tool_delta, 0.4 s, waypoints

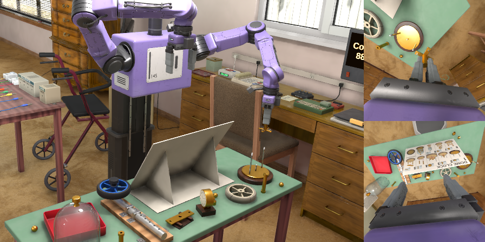R 18 376 1538, 0 100 0, 75 0 66, 94. L 412 647 1781, 0 100 0, 32 0 95, 14. Base. Camera 884, 2 35 94, 100 -6 0

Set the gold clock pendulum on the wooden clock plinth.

R499500500 L504448510500500477486 B500500500
